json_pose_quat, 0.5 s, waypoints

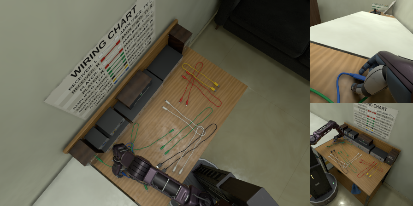R 313 -477 13, -8 49 -87, 99 17 0, 15, tips 13 21 104, 13 59 105, 6 37 59, -9 35 52, -18 33 46. Base. Camera 81 -462 1240, -15 -19 -97, -79 62 0
{"arm": {"position": [0.313, -0.477, 0.013], "rotation": [0.197, -0.623, -0.738, -0.168], "gripper": 0.015, "thumb": [0.013, 0.021, 0.104], "index": [0.013, 0.059, 0.105], "middle": [0.006, 0.037, 0.059], "ring": [-0.009, 0.035, 0.052], "little": [-0.018, 0.033, 0.046]}, "base": [0.000, 0.000, 0.000]}

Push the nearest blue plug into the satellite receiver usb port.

{"arm": {"position": [0.313, -0.477, 0.045], "rotation": [0.197, -0.624, -0.737, -0.168], "gripper": 0.013, "middle": [0.006, 0.036, 0.061], "ring": [-0.009, 0.034, 0.055], "little": [-0.017, 0.033, 0.050]}}
